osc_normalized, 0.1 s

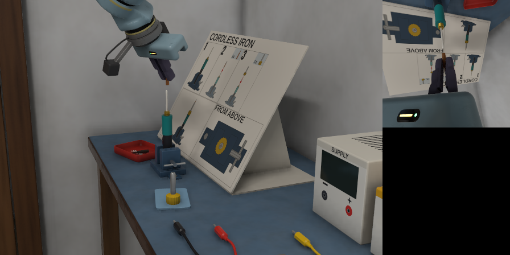R 508 469 204, 47 28 -84, -51 86 0, 6. Camera 258 -509 359, 29 92 -26, 95 -30 0

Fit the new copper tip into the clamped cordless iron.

[-0.003, 0.002, -0.016, 0.000, 0.000, 0.000, 1.00]
